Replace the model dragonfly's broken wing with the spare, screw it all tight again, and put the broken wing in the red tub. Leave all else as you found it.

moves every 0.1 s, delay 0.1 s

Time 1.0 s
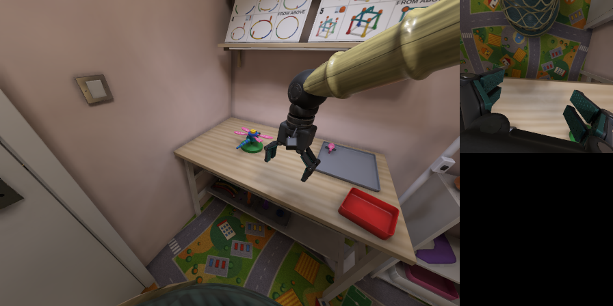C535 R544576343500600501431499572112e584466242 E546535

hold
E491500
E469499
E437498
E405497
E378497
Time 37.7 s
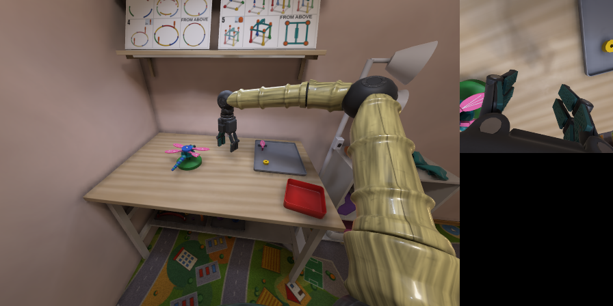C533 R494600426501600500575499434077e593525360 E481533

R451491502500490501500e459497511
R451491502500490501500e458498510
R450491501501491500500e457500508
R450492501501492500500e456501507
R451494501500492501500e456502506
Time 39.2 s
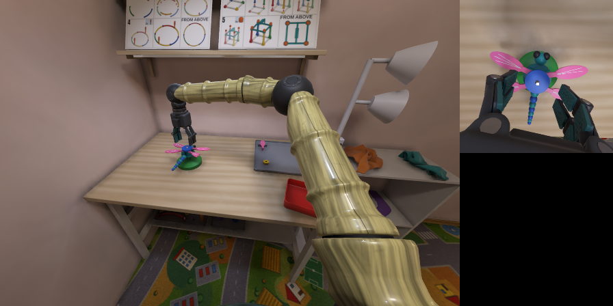C533 R442594429500600500592500461077e546526369 E481533

R501500500
R501500501
hold
hold
hold
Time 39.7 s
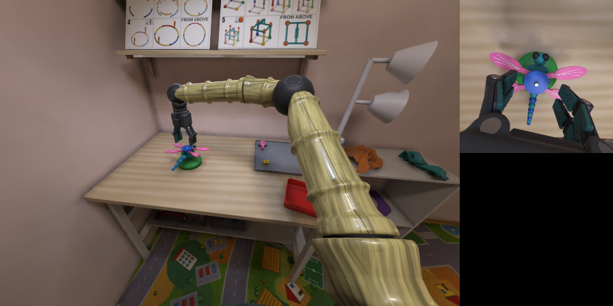C533 R442594429500600500592500461077e546526369 E481533

R500506499500500500490
R500513500
R501516501
R500516500
R500513499
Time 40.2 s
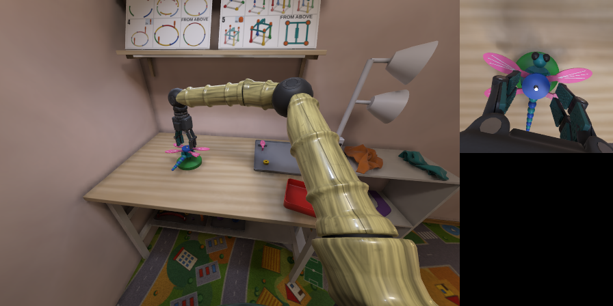C533 R442600429500600500592500461067e546527370 E481533

R500509499
R500505500
hold
hold
R500499499500500500460
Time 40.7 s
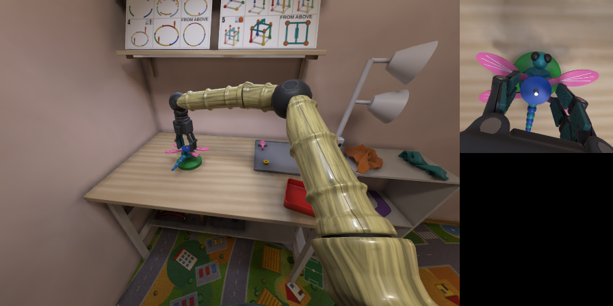C533 R442603429500600500592500461068e546529371 E481533

R500499499500500500460
R500500500500500500460
R500500500500500500490
R500500500500500500490
R500500500500500500490
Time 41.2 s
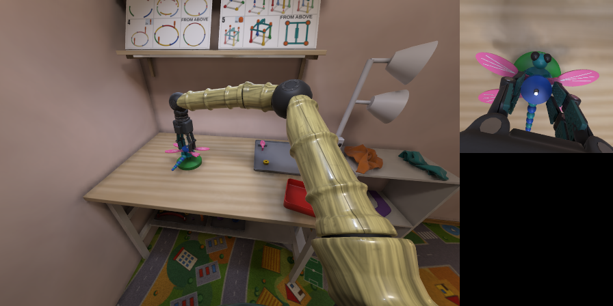C533 R442603429500600500592500461052e546529371 E481533

hold
hold
hold
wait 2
R499500499
R498500499e499503502
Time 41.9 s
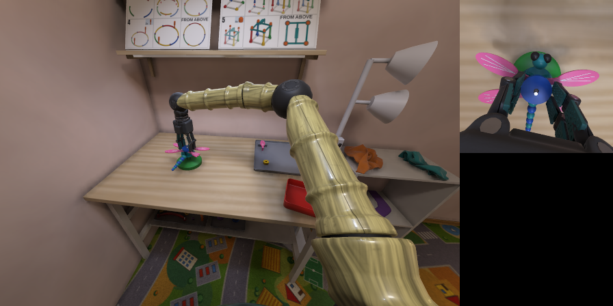C533 R442603429500600500592500461052e546529371 E481533

hold
hold
hold
hold
R500494500
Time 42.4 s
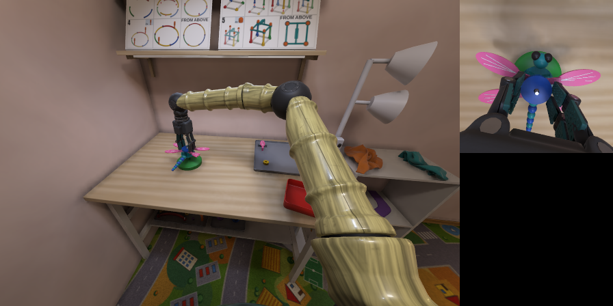C533 R442604429500600500592500461052e546530371 E481533

R500489500
R500486499
R502486500500501500500
R513486502500504500500
R526486503500507500500e523494497
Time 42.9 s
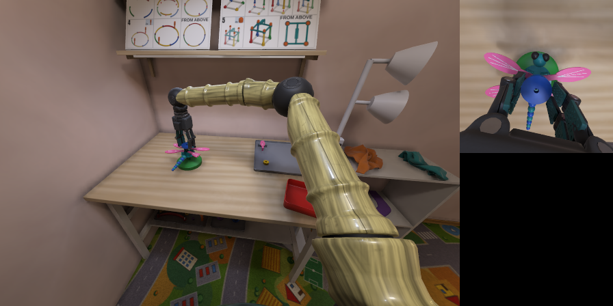C533 R443598429500600500592500460052e546527370 E481533

R540491504499513500500e534495497
R549498506499519499500e540494495
R550502505500522499500e541494493
R550504505500525499500e540495492
R551506506500528500500e539495491
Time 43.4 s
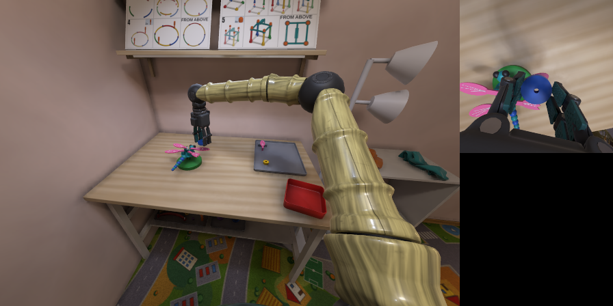C533 R467595431500600500574500433052e565523367 E481533

R552507506499530500500e539496490
R552508505499531499500e537499490
R550508505500533499500e535498489
R550508505500534499500e533497487
R551507506500534499500e532498487
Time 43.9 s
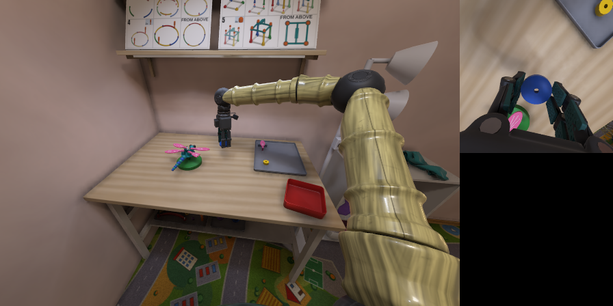C533 R496600434500600500522500402052e586522361 E481533

R550508506500534499500e532499486
R550508506500535499500e530500486
R551507505500535499500e530501486
R550507505500533499500e528501486
R550507505500532499500e527502486
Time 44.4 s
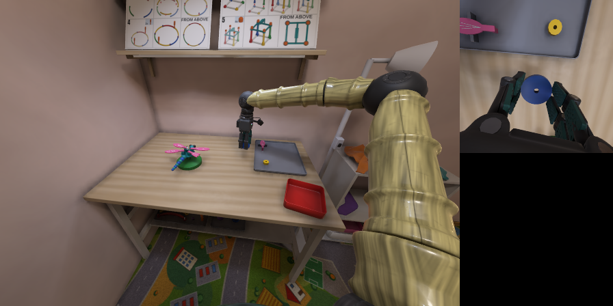C533 R524605437500600500457500410052e604522353 E481533

R550508505500531499500
R551508506500529500500
R550510506500528500500e525507487
R547515505500525499500e522509489
R543522504500522499500e518511492
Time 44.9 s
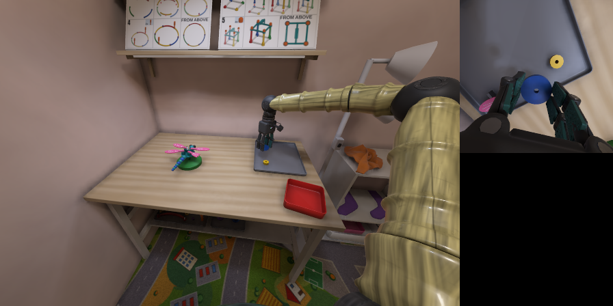C533 R552610440499600500415499448052e619524345 E481533

R530528503500518499500e512512497
R517530502500513499500e506511501
R507524501500506499500
R502516499
R499506499
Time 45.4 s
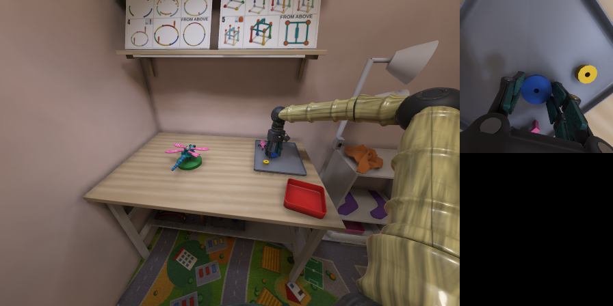C533 R564624441500600499405500470052e625530344 E481533

hold
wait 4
R499499500
hold
hold
R500499499
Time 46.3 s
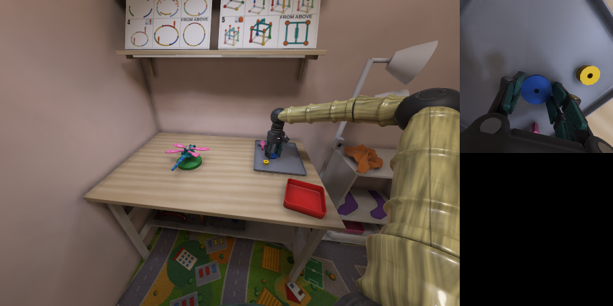C533 R564625441500600500405500469052e624530344 E481533

hold
R500499499500500500518
R500499500
hold
hold
R499498499
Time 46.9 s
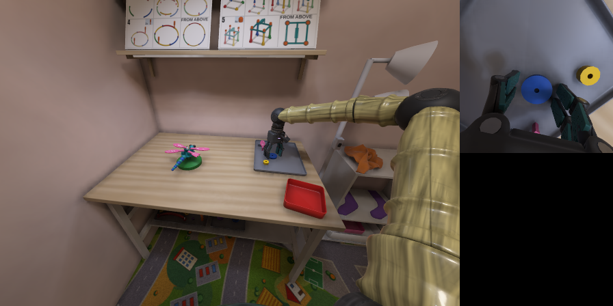C533 R564625441500600500405500469070e625530344 E481533

R499489499
R496478499501498500474
R485469496501487500500
R473466493500474500500e494491500
R462473491499465500500e490494505
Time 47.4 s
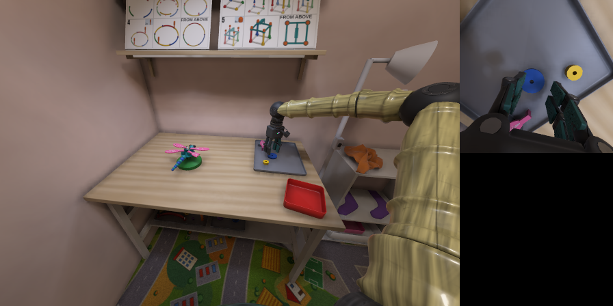C533 R560615440500600501410500456044e624527343 E481533

R456482489499459500500e485495509
R453489488500455500500e482496511
R452491488500453500500e483499511
R455492489500452501500e482500512
R457493489499451501500e483501512
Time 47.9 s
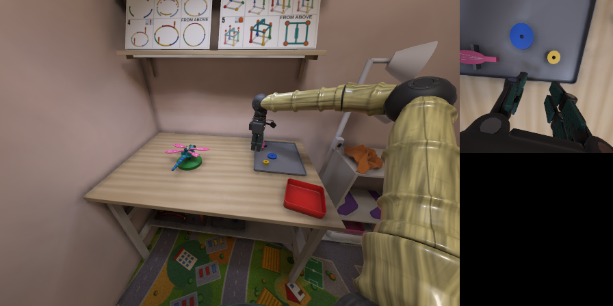C533 R535606435501600500472501404044e616524348 E481533

R459494489499451501500e483502512
R459494490500452501500e482502512
R460494490500452501500e481503512
R460493490500452501500e480503512
R461493490500452501500e480503511
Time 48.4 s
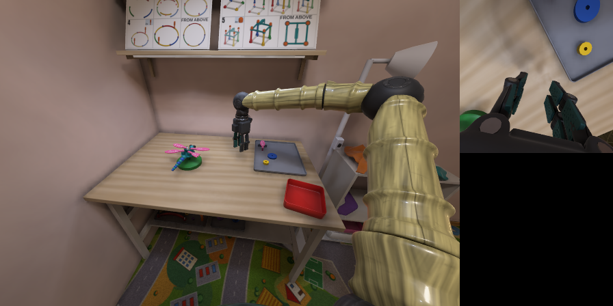C533 R513603429500600500561500420044e606525354 E481533

R461493490500452501500e479503511
R460494490500451501500e478504512
R459494489500451500500e476504512
R457493489500452500500e473503512
R455492489499452501500e471504512
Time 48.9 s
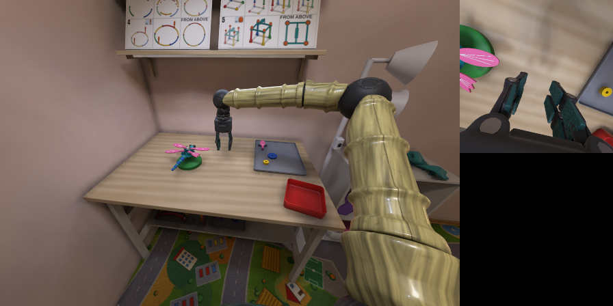C533 R490599424501600500600499502044e593526361 E481533

R453492488499453501500e468504512
R452493488500455501500e466503511
R452493488500460501500e465502510
R456494488500467500500e466504509
R468499492500478500500
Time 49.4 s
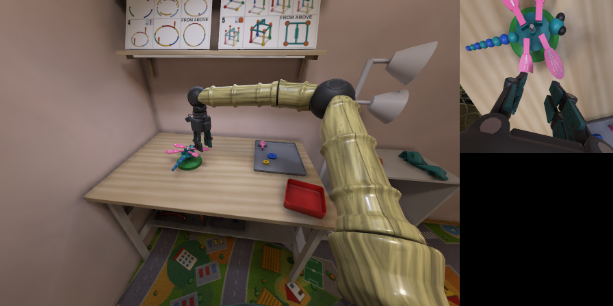C533 R464595418501600500566500575044e575528368 E481533

R481505495500489501500
R493504498500496501500
R497501499
hold
hold
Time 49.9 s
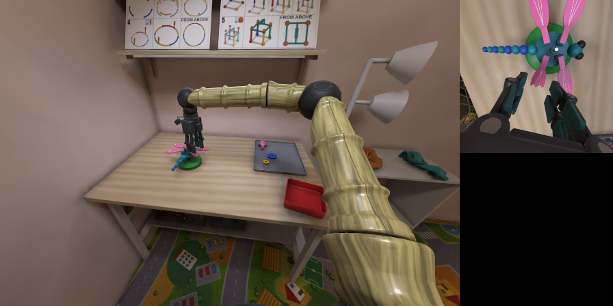C533 R457596416500600500553500585044e567530370 E481533

hold
R501500500
R502500500
hold
R501500500
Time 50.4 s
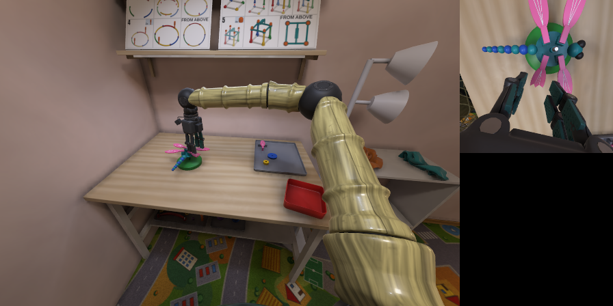C533 R457596416500600500553500585044e567530370 E481533

hold
hold
R500507500
R500515501
R500519501
R500519501
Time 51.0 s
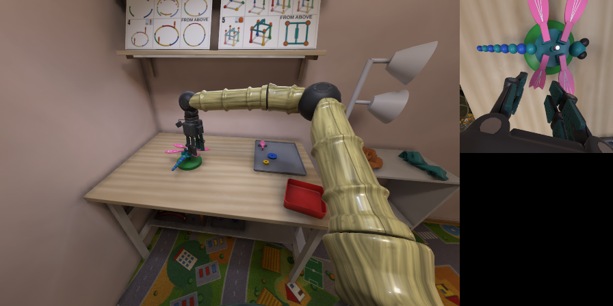C533 R458601416500600500553500585044e567531370 E481533

R500515500
R500510500e502507502
R500504499
R500501499
hold
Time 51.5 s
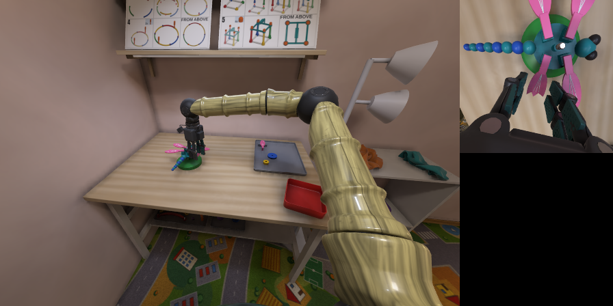C533 R458607417500600500553500585044e567534371 E481533

R500500500500500500460
R500500500500500500460
R500500500500500500460
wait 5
R498499499
hold
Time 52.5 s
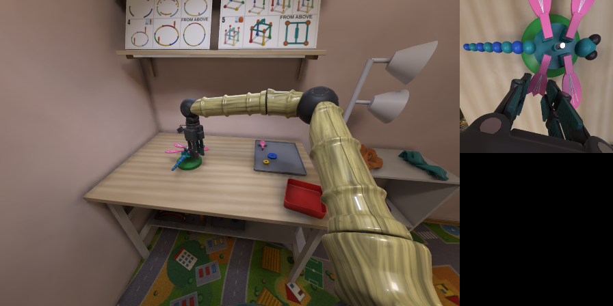C533 R458607417500600500553500585030e567534371 E481533

hold
R499494500
R498489500
R498486499
R498484499501500501500
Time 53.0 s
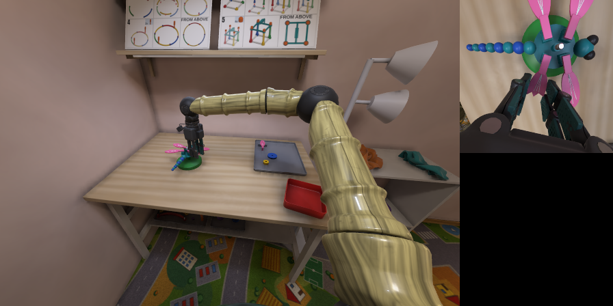C533 R457605417501600499553500585030e567533371 E481533

R499475499501502501500
R503470498500506501500e505489495
R519477492500512500500e520489492
R535489485500518499500e536490489
R544498480500522500500e545494487
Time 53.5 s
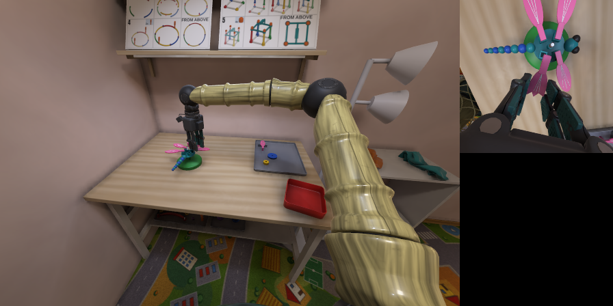C533 R461593415500600500561500579030e571527368 E481533

R546503479499524500500e547496485
R546506478499526499500e545496483
R547506478499528499500e545497481
R548506478499530499500e546499479
R548506478499531499500e546501478
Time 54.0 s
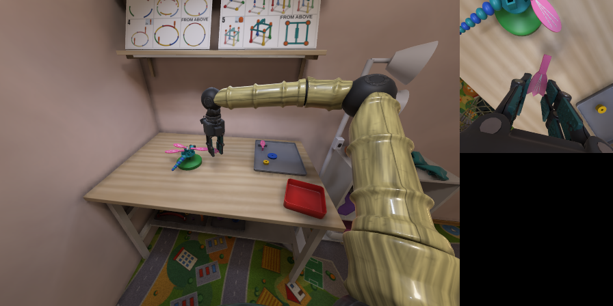C533 R485594403500600501591500542030e597524359 E481533

R547506478500532499500e545503477
R547506478500533499500e544504475
R547505477499534499500e544507473
R547505478499534499500e543510472
R547506478499534499500e543514471
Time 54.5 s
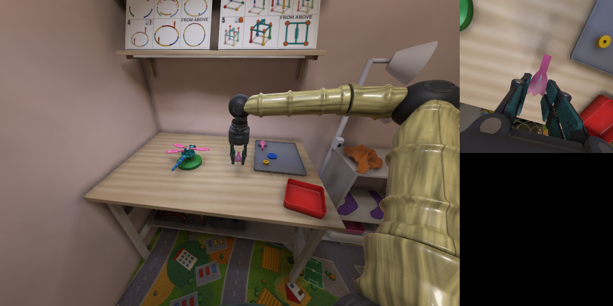C533 R511598390499600501598501481030e622527345 E481533

R547506478499533499500e542517470
R547506478500532499500e542522468
R547506478500532499500e541527467
R547506478499530499500e540533466
R547506478499528499500e538538465
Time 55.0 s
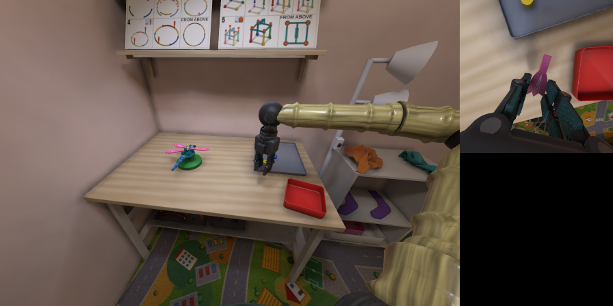C533 R537601378499600501568501427030e646538326 E481533

R547506478499526498500e536545465
R547506478499524498500
R545507479500521499500
R542507480500518499500
R531508485499512499500
